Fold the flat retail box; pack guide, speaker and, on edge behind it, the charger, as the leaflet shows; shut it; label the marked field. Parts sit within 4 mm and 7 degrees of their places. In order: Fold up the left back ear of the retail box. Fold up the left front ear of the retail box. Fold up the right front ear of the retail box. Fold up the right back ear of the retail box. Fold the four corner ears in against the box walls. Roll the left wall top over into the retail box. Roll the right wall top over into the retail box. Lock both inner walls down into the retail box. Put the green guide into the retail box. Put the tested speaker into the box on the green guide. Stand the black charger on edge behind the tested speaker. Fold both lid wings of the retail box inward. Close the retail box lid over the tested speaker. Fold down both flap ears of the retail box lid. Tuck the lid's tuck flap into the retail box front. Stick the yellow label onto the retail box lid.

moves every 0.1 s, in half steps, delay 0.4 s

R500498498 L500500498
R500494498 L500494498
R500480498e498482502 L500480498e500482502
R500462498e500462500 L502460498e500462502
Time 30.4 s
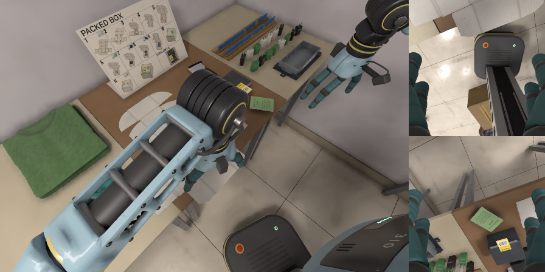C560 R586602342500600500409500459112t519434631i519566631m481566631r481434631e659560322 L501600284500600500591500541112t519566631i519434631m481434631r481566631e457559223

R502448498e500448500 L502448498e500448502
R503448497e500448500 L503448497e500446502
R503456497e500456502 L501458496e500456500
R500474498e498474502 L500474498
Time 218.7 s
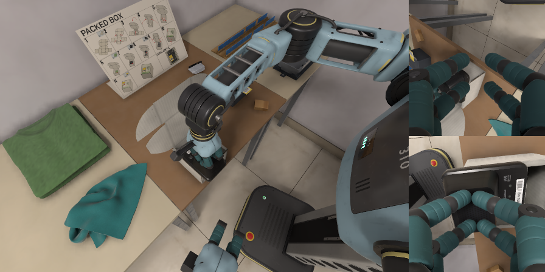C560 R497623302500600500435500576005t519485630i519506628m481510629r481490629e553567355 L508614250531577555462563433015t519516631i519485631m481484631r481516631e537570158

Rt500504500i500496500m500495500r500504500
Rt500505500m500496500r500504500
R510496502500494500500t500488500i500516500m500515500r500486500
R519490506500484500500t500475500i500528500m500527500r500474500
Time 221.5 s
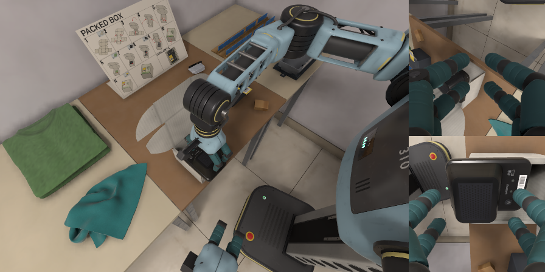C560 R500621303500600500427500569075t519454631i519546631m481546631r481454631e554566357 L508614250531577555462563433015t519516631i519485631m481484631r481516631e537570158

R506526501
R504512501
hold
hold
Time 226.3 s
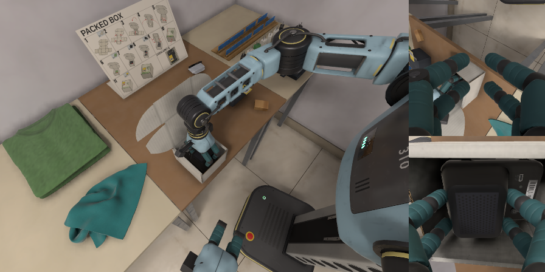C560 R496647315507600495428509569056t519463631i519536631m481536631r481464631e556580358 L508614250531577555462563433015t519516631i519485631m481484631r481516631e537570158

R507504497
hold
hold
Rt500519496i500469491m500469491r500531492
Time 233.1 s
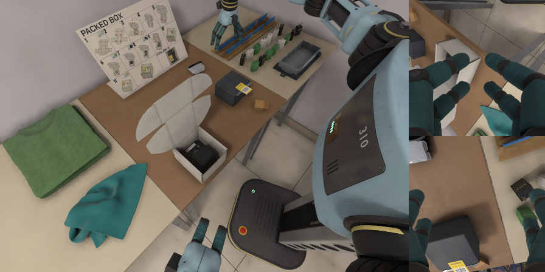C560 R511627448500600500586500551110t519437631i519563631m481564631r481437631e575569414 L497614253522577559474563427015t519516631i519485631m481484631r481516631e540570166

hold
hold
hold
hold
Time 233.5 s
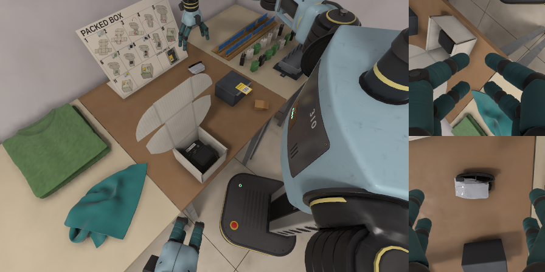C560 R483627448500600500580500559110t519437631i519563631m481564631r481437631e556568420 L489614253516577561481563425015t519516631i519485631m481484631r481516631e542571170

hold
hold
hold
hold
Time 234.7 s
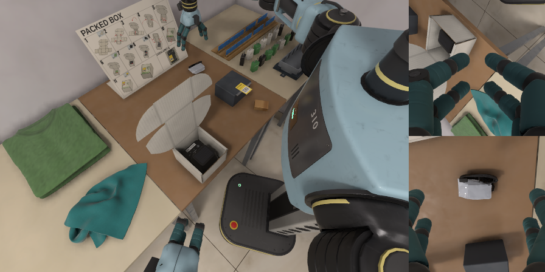C560 R484628448500600500581500559110t519437631i519563631m481564631r481437631e555569420 L490614252515577562481563425015t519516631i519485631m481484631r481516631e541570170

hold
hold
hold
R510538492500504500500
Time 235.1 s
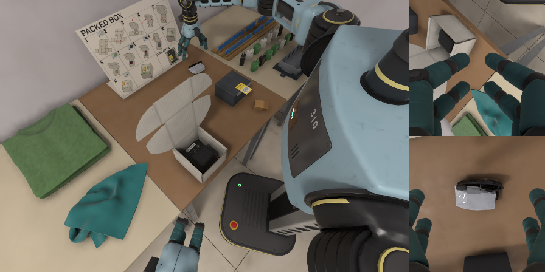C560 R484639447500600500580500559110t519437631i519563631m481564631r481437631e554572419 L490614252515577561481563425015t519516631i519485631m481484631r481516631e541570170

R520574484500508500500
R522592482
R517582487500506500500
R508566494
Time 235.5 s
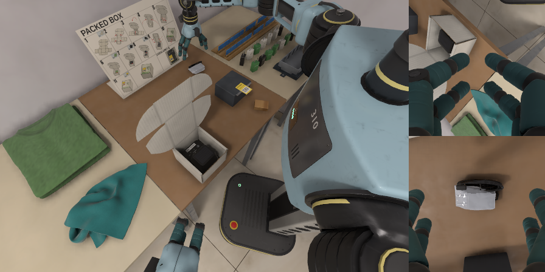C560 R484640447500600500581500559110t519437631i519563631m481564631r481437631e555573419 L490614252515577561481563425015t519516631i519485631m481484631r481516631e541570170

R505552497
R502532498
R502514498
hold
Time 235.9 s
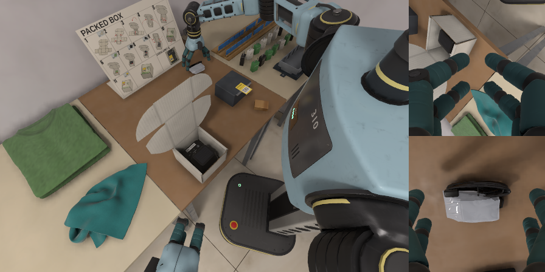C560 R487654445500600500583500556110t519437631i519563631m481564631r481437631e556576419 L490614252515577561481563425015t519516631i519485631m481484631r481516631e541570170

hold
hold
Rt500504500i500495500m500495500r500505500
hold
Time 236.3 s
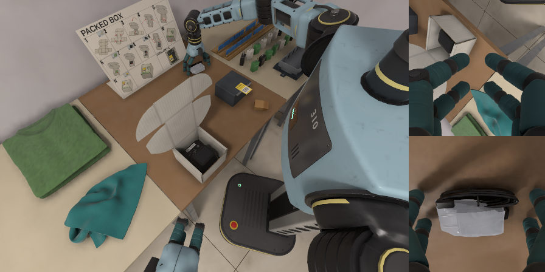C560 R487660445500600500583500556110t519437631i519563631m481564631r481437631e554579418 L490614252515577561481563425015t519516631i519485631m481484631r481516631e541570170

Rt500504500i500495500m500495500
Rt500504500i500495500m500495500r500504500
Rt500504500i500495500m500495500r500504500
Rt500504500i500495500m500495500r500504500
Rt500504500i500495500m500496500r500504500
Rt500504500i500495500m500496500r500504500
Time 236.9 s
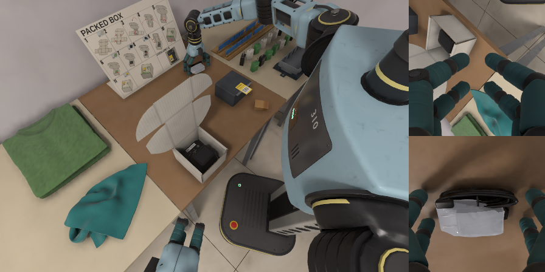C560 R487660445500600500583500556101t519441632i519558631m481559631r481441631e554579418 L490614252515577561481563425015t519516631i519485631m481484631r481516631e541570170

Rt500499500i500501500m500495500r500504500
Ri500502500r500504500
Ri500502500m500495500r500500499
Rm500495500r500499500
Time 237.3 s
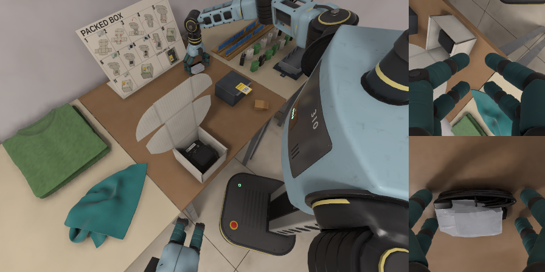C560 R487660445500600500583500556090t519446632i519552631m481553631r481446631e554579418 L490614252515577561481563425015t519516631i519485631m481484631r481516631e541570170

Rt500499500m500495500
Rm500495500
Rm500495500
Rt500499500m500495500
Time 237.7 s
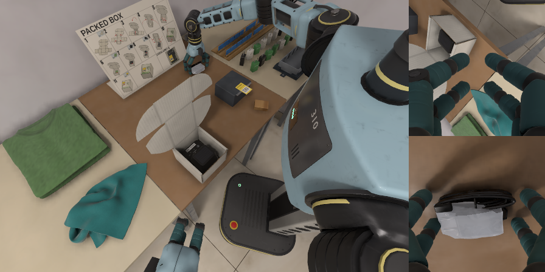C560 R487660445500600500583500556092t519445632i519553631m481548631r481449631e554579418 L490614252515577561481563425015t519516631i519485631m481484631r481516631e541570170

Rm500495500
Rm500495500
Rt500499500m500495500
Rm500495500
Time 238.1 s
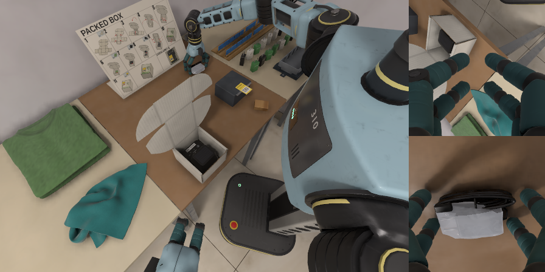C560 R487660445500600500583500556093t519444632i519553631m481543631r481448631e554579418 L490614252515577561481563425015t519516631i519485631m481484631r481516631e541570170

Rm500499500
Rt500506501i500490501m500491499r500510501
Rt500513502i500479501m500481497r500521501
Rt500518501i500472499m500474494r500529499
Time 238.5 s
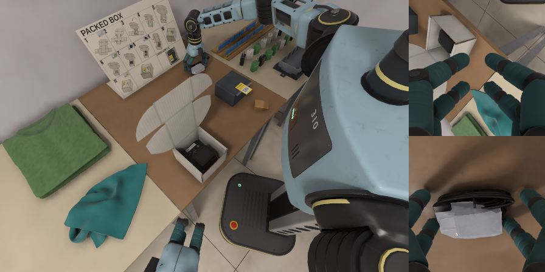C560 R487660445500600500583500556095t519442632i519553631m481537631r481447631e554579418 L490614252515577561481563425015t519516631i519485631m481484631r481516631e541570170

Ri500475499m500475494r500530499
hold
Ri500475499m500475494
hold
hold
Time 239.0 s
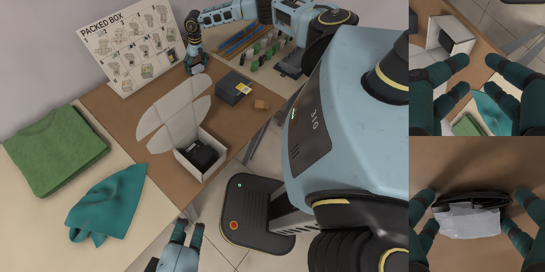C560 R487660445500600500583500556082t519449632i519548632m481534631r481449631e554579418 L490614252515577561481563425015t519516631i519485631m481484631r481516631e541570170

R500466498
R502434498
R502410498
R502404498
R502404498
R500404498498500500500
R503404497
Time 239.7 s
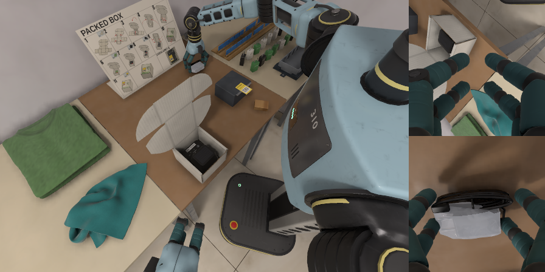C560 R487653445500600500583500555082t519449632i519548632m481534631r481449631e557576420 L490614252515577561481563425015t519516631i519485631m481484631r481516631e541570170

R505404489494502499500
R513416470484508496500
R524434448473516494500
R529460433465520492500
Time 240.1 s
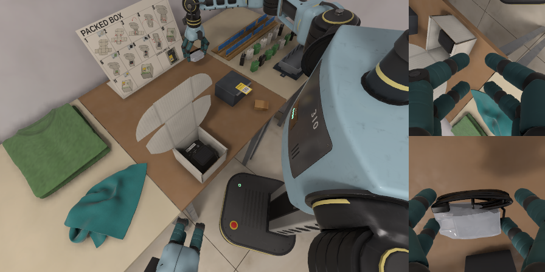C560 R487636445500600500583500555082t519450632i519548632m481534631r481449631e560571421 L490614252515577561481563425015t519516631i519485631m481484631r481516631e541570170

R534482424461522491500
R534496422459524493500
R534500420457524492500
R534500420457524492500
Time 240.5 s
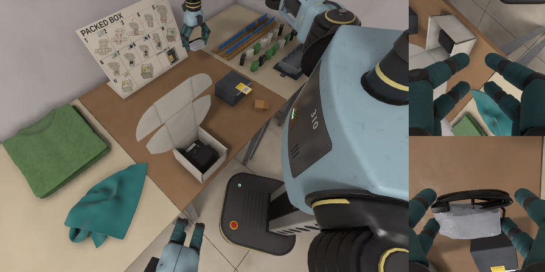C560 R489623439501600490586504550082t519450632i519548632m481534631r481449631e563569421 L490614252515577562481563425015t519516631i519485631m481484631r481516631e541570170

R534502420457524492500
R534502420457524492500
R534504420457524492500
R534502422457524492500
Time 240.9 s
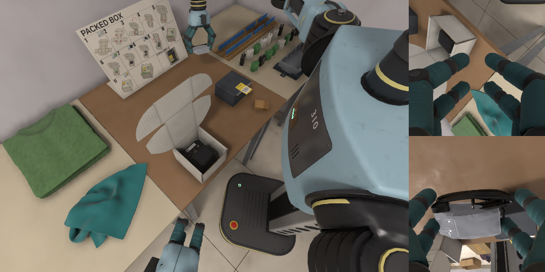C560 R494622426502595470592510538082t519450632i519548632m481534631r481449631e567569422 L490614252515577561481563425015t519516631i519485631m481484631r481516631e541570170

R534502422459524493500
R534502420459524493500
R536504420457522492500
R536504420457524492500
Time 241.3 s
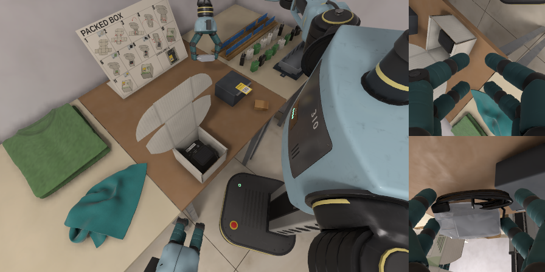C560 R501622410499583444597513518082t519450632i519548632m481534631r481449631e576570422 L490614252515577561481563425015t519516631i519485631m481484631r481516631e541570170

R536504420457524492500
R534504420459524493500
R536504420459524493500e541498491 Le500500502
R534504420459524493500e541496491
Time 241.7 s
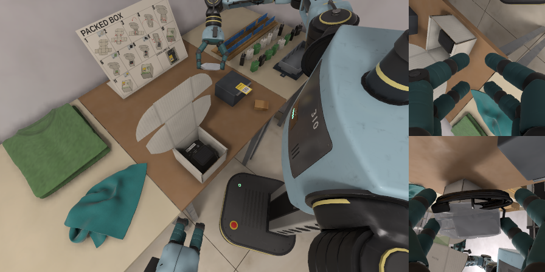C560 R506622395493567426599512502082t519450632i519548632m481534631r481449631e584569421 L490614252515577562481563425015t519516631i519485631m481484631r481516631e541570170

R534504424461522493500e535498491
R524502448472516496500e522496495
R514502474e511498498
R506500493494504499500e504498499
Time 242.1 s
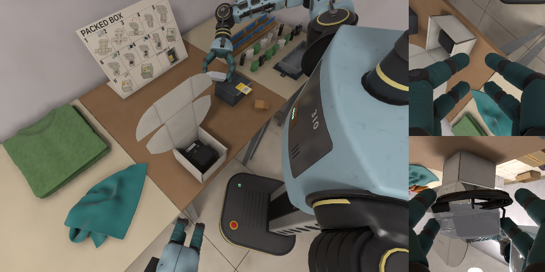C560 R512623381484548414599506485082t519450632i519548632m481534631r481449631e592568419 L490614252515577561481563425015t519516631i519485631m481484631r481516631e541570170

R502500498e500500500
Re500500500
hold
hold
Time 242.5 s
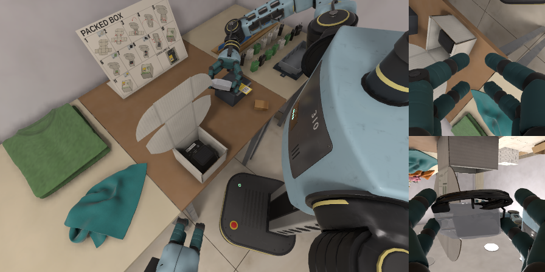C560 R515623372477535409597501476082t519450632i519548632m481534631r481449631e595568419 L490614252515577562481563425015t519516631i519485631m481484631r481516631e541570170

B500501499
B497505492
B493513479
B489523465
Rt499512501i501475499m501475494r501530499 B485532451
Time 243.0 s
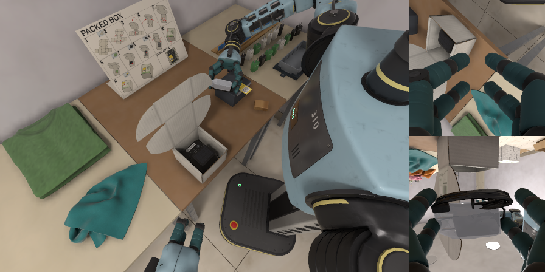C560 R515623372477534409597500475082t519450632i519548632m481534631r481449631e595568418 L490614252515577561481563425015t519516631i519485631m481484631r481516631e541570170

Ri501475499m501475494r501530499 B482539440
Ri501475499m501475494r501530499 B480544432
Ri501475499m501475494r501529499 B479547428
Ri501475499m501475494r501529499 B478548426
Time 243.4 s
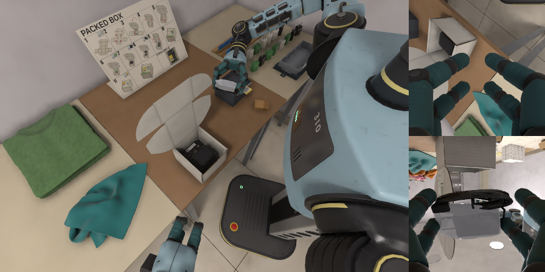C560 R523623370470534411595500468082t519450632i519548632m481534631r481449631e609567406 L489614252520578560475563426015t519516631i519485631m481484631r481516631e532570164

Ri501475499m501475494r501529499 B479547428
Ri501475499m501475494r501529499 B481543434
Ri501475499m501475494r501529499 B483537443
Ri501475499m501475494r501529499 B486530454
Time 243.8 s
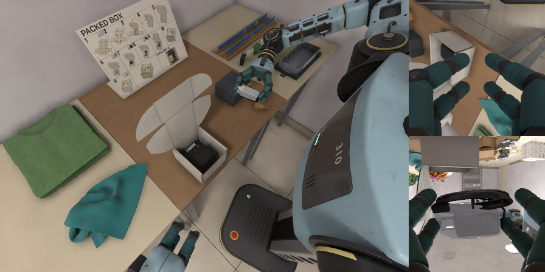C560 R543623358453534419586500450082t519450632i519548632m481534631r481449631e635568376 L485614249532577555461563433015t519516631i519485631m481484631r481516631e508570155

Ri501475499m501475494r501529499 B490521467
Ri501475499m501475494r501529499 B494511482
Ri502475499m501475494r501529499
Ri502475499m501475494r502529499
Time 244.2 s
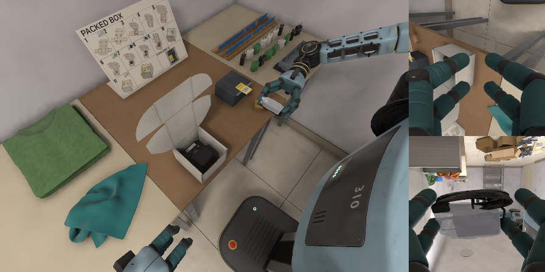C560 R558623343438534429575500434082t519450632i519548632m481534631r481449631e652567347 L482614247542577548449564442015t519516631i519485631m481484631r481516631e489570152

Ri502475499m501475494r502529499
Ri502475499m501475494r502529499
Ri502475499m501475494r502529499
Ri502476499m501475494r502529499
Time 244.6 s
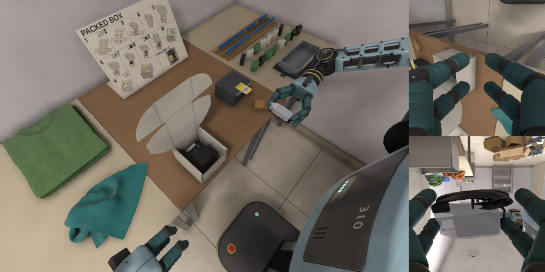C560 R562623339435534432572500431082t519450632i519548632m481534631r481449631e654568341 L481614248544577546447563444015t519516631i519485631m481484631r481516631e485570151

Ri502476499m502475494r502529499
Ri502475499m502475494r502529499
Ri502475499m502475494r502529499
Ri502475499m502475494r502529499
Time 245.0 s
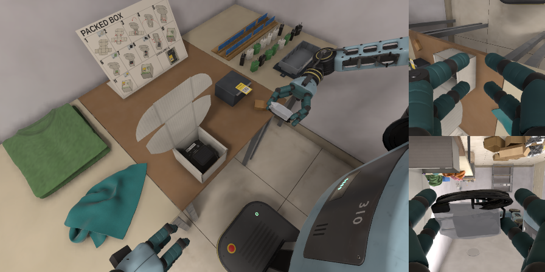C560 R562623340435534432572500431082t519450632i519548632m481534631r481449631e654568341 L481614248544577546447563444015t519516631i519485631m481484631r481516631e485570151

Ri502476499m502475494r502529499
Ri502476499m502475494r502529499
R480500496i502476499m502475494r502529499 L507498522498500502500t500511500i500488500m500488500r500511500
R443500489i502475499m502475494r502529499 L520494564492500506500t500513500i500486500m500487500r500513500
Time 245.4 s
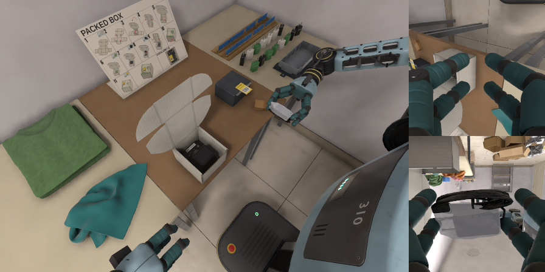C560 R562623340435534432572500431082t519450632i519548632m481534631r481449631e654568341 L481614248544577546447563444015t519516631i519485631m481484631r481516631e485570151

R409502486498502498500i502475499m502475494r502529499 L531490601490500510500
R391502484i502476499m502475494r502529499 L536488623489500512500i500494500
R389502483i502476499m502475494r502529499 L539488628489500512500
R389500481500502500500i502476499m502475494r502529499 L541488626489500514500
R390500477500504500500i502476499m502475494r502529499 L542486624489500514500e425472659
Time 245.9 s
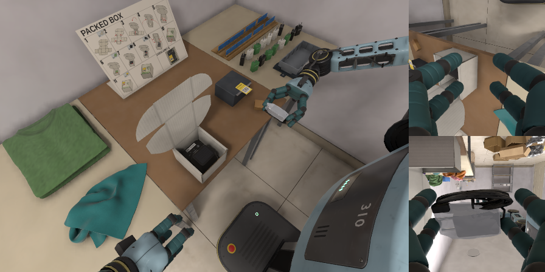C560 R556623339435534432573500431082t519450632i519548632m481534631r481449631e652568343 L483613254542580544445561442035t519526631i519475631m481475631r481525632e481569154

R391500475i502476499m502475494r502529499 L542486624489500514500e445464664
R394502468498504498500i502476499m502475494r502529499 L539486626489500514500e466462671
R399506455i502476499m502475494r502529499 L539488626491500512500e487464667
R405510440i502476499m502475494r502529499 L539488626491500512500
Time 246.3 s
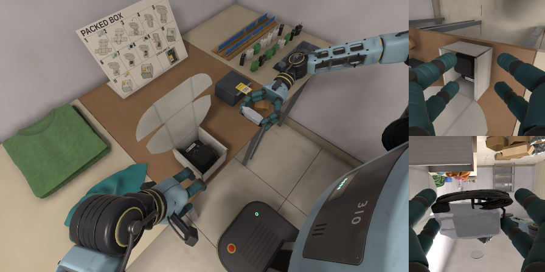C560 R534624336435534432572498431082t519450632i519548632m481534631r481449631e637574354 L490612279535587535440550438042t519529631i519471631m481471631r481529631e459565184

R413514429i502476499m502475494r502529499e418518518 L540488624491500514500
R434512436i502476499m502475494r502529499 L538506605491500512500
R464508459i502476499m502475494r502529499 L535544573
Ri502476499m502475494r502529499 L528566541
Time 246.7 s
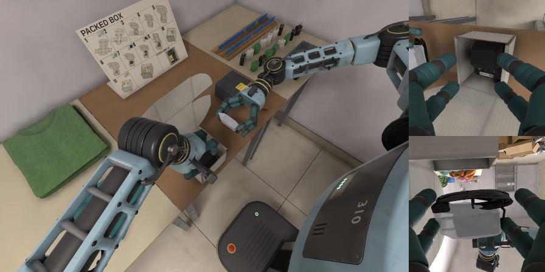C560 R515625329435534432571496430082t519450632i519548632m481534631r481449631e623579360 L497610302529592528436540434042t519529631i519471631m481471631r481529631e455559214

Ri502476499m502475494r502529499 L518562518
R499498496i502476499m502475494r502529499 L511540507
Rt498512501i502476499m502475494r502529499 L504520501
Ri502476499m502475494r502529499
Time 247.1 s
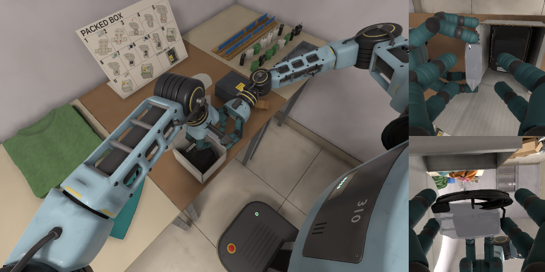C560 R507627321435534432571497430082t519450632i519548632m481534631r481449631e614581362 L503615317524594523434533433042t519529631i519471631m481471631r481529631e459558234

Ri502476499m502475494r502529499
Rt499512501i502476499m502475494r502529499
Ri502476499m502475494r502529499
Ri502476499m502475494r502529499
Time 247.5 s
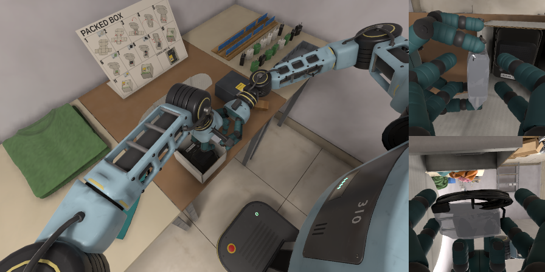C560 R507627321434534433571497430082t518449632i519548632m481534631r481449631e614581362 L504621318524594524434534433042t519529631i519471631m481471631r481529631e460560235

Ri502476499m502475494r502529499 L500500498
R501498496i502476499m502475494r502529499
Ri502476499m502475494r502529499
Ri502476499m502475494r502529499
Ri502476499m502475494r502529499
Ri502476499m502475494r502529499
Ri502476499m502475494r502529499
Ri502476499m502475494r502529499 Lt500495500i500505500m500505500r500494500
Ri502476499m502475494r502529499
Ri502476499m502475494r502529499 Lt500494500i500505500m500505500r500494500
Ri502476499m502475494r502529499 Lt500494500i500505500m500505500r500494500
Ri502476499m502475494r502529499 Lt500494500i500505500m500505500r500494500
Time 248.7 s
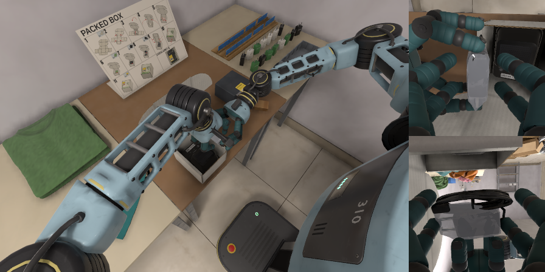C560 R507627321434534433571497429082t518449632i519548632m481535631r481449631e614581362 L504621318524594524434534433040t519528631i519472631m481472631r481528632e460560235

Ri502476499m502475494r502529499 Lt500494500i500505500m500505500r500494500
Ri502476499m502475494r502529499 Lt500499500i500505500m500505500r500494500
Ri502476499m502475494r502529499 Li500505500m500505500r500499500
Ri502476499m502475494r502529499 Lt500498499i500501500m500501500r500498499
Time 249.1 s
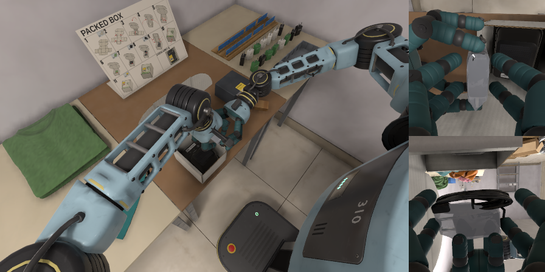C560 R507627321434534433571497429082t518449632i519548632m481535631r481449631e614581362 L504621318524594524434534433026t519520631i519478631m481478631r481521631e460560235

Ri502476499m502475494r502529499 Lt500491497i500509497m500509497r500488496
Ri502476499m502475494r502529499 Lt500485495i500517493m500517493r500478491
Ri502476499m502475494r502529499 Lt500482493i500524489m500524489r500473488
Ri502476499m501475494r502529499
Ri502476499m501475494r502529499 Lr500475488
Ri502476499m501475494r502529499
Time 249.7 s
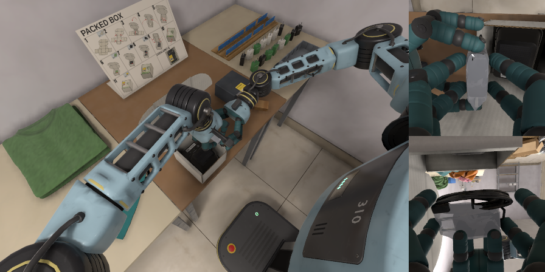C560 R507627321434534433571497429082t518449632i519548632m481534631r481449631e614581362 L504621318524594524434534433018t519517631i519482631m481482631r481517631e460560235

Ri502476499m501475494r502529499
Ri502476499m501475494r502529499
Ri502476499m501475494r501529499
Rt500509501i501482500m501481496r501522500
Rt500503500i500494500m500493499r500507500
Rt500499500i500501500m500501500r500499500
Rt500497500i500503500m500503500r500497500
Rt500495500i500505500m500505500r500495500
Rt500490500i500512500m500524499r500489500
Rm500525499r500493500
Rt500497499i500507499m500519499r500497500
hold
Rm500502500
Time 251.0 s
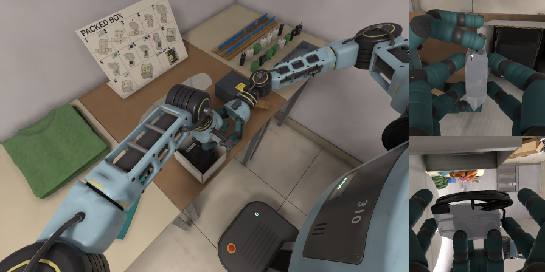C560 R507627321434534433571497429095t519442632i519554632m481543631r481442631e614581362 L504621318524594524434534433018t519517631i519482631m481482631r481517631e460560235

hold
hold
R526486522
R549474548
R562468561497506493500
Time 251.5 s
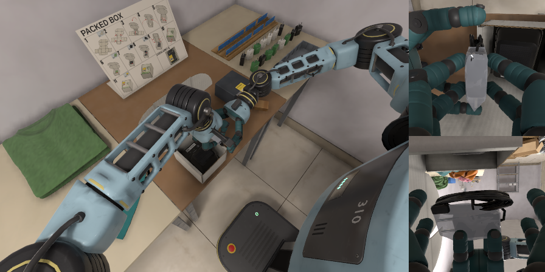C560 R507627321434534433571497429105t519439631i519561631m481561631r481439631e614581362 L504621318524594524434534433018t519517631i519482631m481482631r481517631e460560235

R557472556495510487500 L500498498502502500500
R537484535491518477500 L495498497501514506500
R515496516490520473500 L488500497501524513500
R502502500492516480500 L490500498499522512500
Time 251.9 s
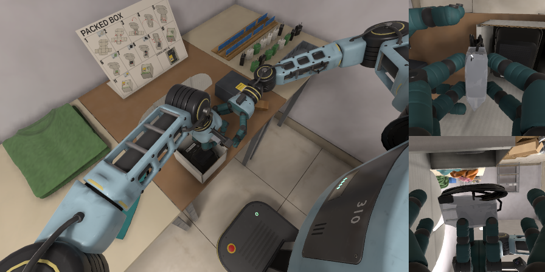C560 R513624327434535433570496429105t519439631i519561631m481561631r481439631e621578360 L504621318524594524434534433018t519517631i519482631m481482631r481517631e460560235

R498500498496508489500
hold
L501498496
hold
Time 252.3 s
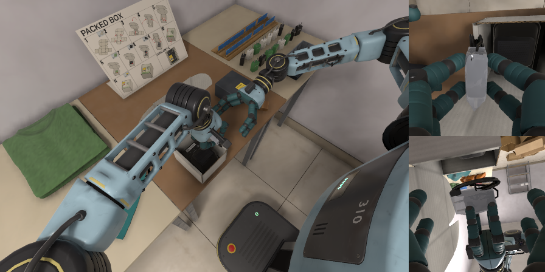C560 R518622332432540438561484423105t519439631i519561631m481561631r481439631e627575359 L503621318522595523427531439018t519517631i519482631m481482631r481517631e460560236

hold
Lt500485494i500524488m500524488
R500500498
L499498496
hold
